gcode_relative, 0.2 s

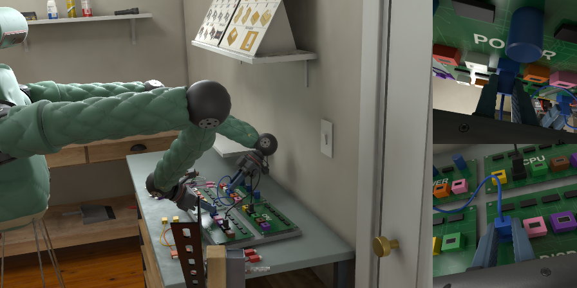R 693 -55 65, 82 1 -57, 2 -100 2, 19. L 826 111 65, -72 -1 -69, 1 -100 0, 19. Base. Camera 262 -1561 745, 28 92 -28, 95 -31 -5

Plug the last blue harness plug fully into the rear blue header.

T1 G91 G1 X0.0 Y0.0 Z0.0 A0.0 B0.2 C0.0 S28.8
T2 G91 G1 X-0.4 Y0.1 Z0.2 A0.0 B0.0 C0.0 S33.9
